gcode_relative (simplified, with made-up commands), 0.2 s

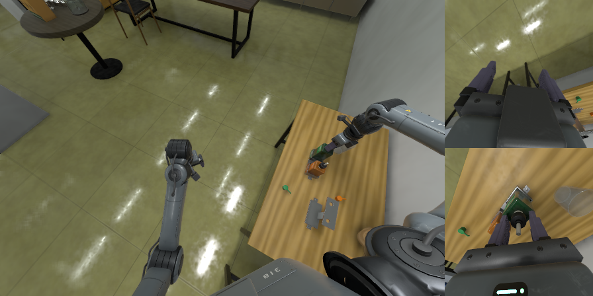R 305 -679 874, 0 0 -100, 0 -100 0, 42. L 462 31 908, 0 0 -100, 0 -100 0, 94. Camera 216 -23 1571, 39 -16 -91, -38 -92 0

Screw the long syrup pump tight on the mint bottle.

T1 G91 G1 X0.0 Y0.0 Z0.0 A0.0 B0.0 C23.0 S21.2
